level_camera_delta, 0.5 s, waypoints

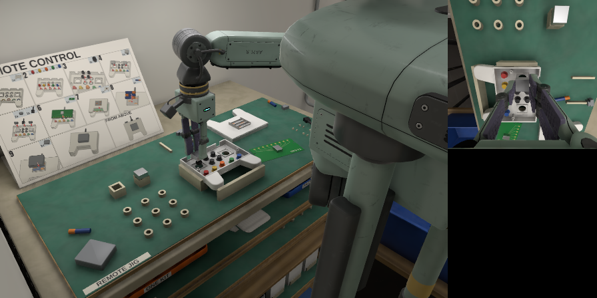R -69 460 734, 0 100 0, -66 0 75, 25. Base. Camera 551, -1 53 85, 100 1 0

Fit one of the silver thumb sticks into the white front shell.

R500512502500500500496 B500500500
